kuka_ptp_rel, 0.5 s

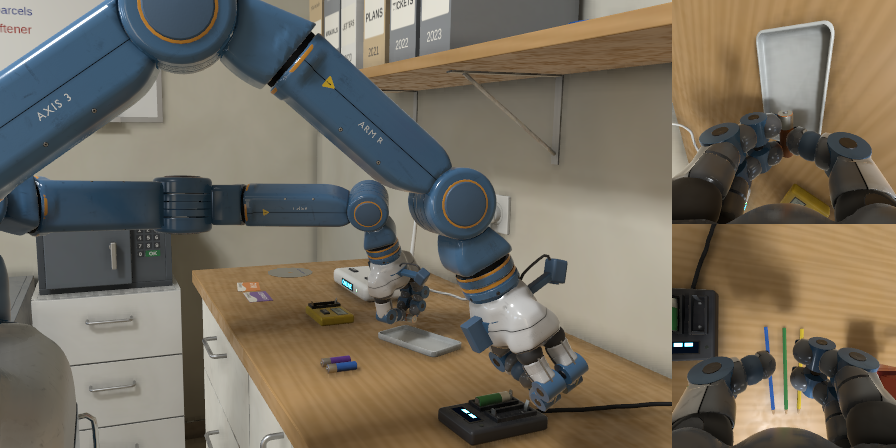R joints -13 47 -30 85 -1 22 82, 647 -269 123, 46 -10 -88, 0 -99 12, 13, tips 0 -19 108, 15 17 109, -16 17 109. L joints 25 85 76 49 67 -73 -131, 728 222 60, 39 14 -91, -84 -36 -42, 3, tips 0 14 108, 15 -11 111, -15 -12 110. Torso joints 195. Camera 219 -815 387, 34 93 -15, 94 -34 1

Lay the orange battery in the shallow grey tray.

R: GRIP(12.9)
L: PTP_REL {A1 0.05, A2 0.18, A3 -0.02, A4 -0.72, A5 0.13, A6 0.75, A7 -1.44}
L: GRIP(0.0)
